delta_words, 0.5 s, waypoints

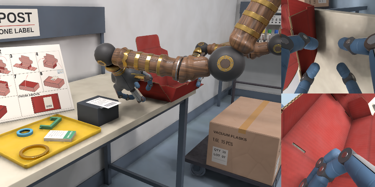R 214 364 1454, -53 51 -68, -81 -6 59, 188, tips 0 -107 177, -25 0 112, -10 100 181, 17 0 147. L -2 344 1159, 43 67 60, 30 52 -80, 58, tips 0 39 179, 38 0 178, 0 -38 179, -38 0 179. Base. Camera 1264, 0 29 96, 100 0 0

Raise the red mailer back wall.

R right 0 close 15t500502501i500500501m500499500r504500495 L right 14 up 19 away 20 tipaway 2 tipright 1 open 1t500500500i500500500m500500500r500500500 B500500500
